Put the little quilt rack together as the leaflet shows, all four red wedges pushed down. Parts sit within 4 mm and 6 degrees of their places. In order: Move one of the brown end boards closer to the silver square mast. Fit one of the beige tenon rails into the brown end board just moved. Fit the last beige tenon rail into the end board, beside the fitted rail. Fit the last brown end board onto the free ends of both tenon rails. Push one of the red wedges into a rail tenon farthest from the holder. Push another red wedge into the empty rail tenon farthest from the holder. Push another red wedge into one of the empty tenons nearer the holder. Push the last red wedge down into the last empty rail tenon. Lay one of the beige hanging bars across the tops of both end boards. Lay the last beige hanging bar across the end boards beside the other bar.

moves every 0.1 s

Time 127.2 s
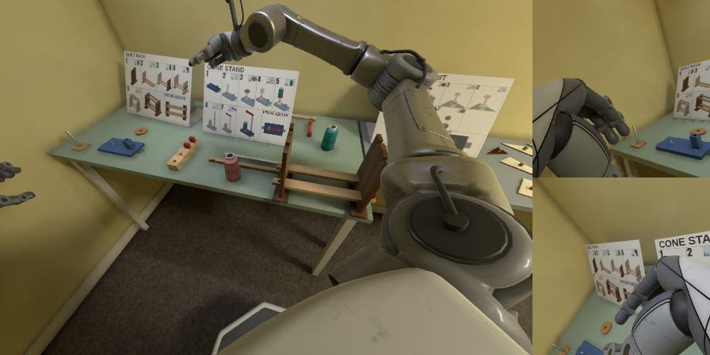C547 R443543404410539482486514598013t515530634i517571636m507547580r489544571e568543360 L356580318492573568560558444045t514480634i525419635m507419635r489418632e360606195 E470547

R455535498504509490500
R459539497504510489500
R465543496504511489500
R470547496504511489500
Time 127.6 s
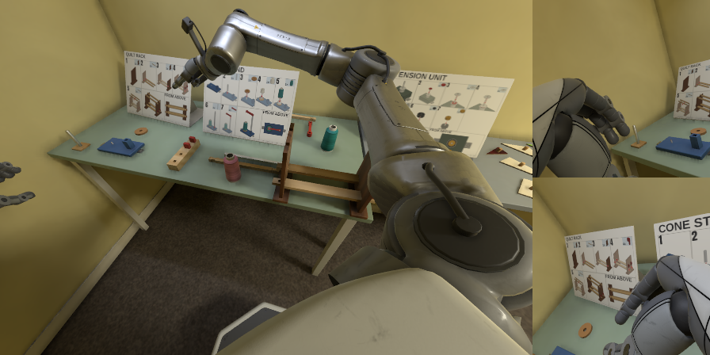C547 R426558405415552495501511599013t515530634i517571636m507547580r489544571e551542364 L356580318492573568560558444045t514480634i525419635m507419635r489418632e360606195 E470547

R475550496503510489500e459505502
R480553496503510489500e458505501
R485554496503509489500
R489554496503508490500
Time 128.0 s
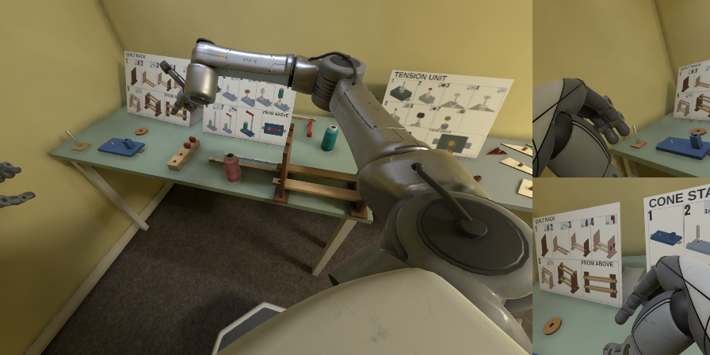C547 R416583405425565511518504598013t515530634i517571636m507547580r489544571e536545364 L356580318492573568560558444045t514480634i525419635m507419635r489418632e360606195 E470547

R492555496503507492500
R495554497502505495500
R497550498
R499543498
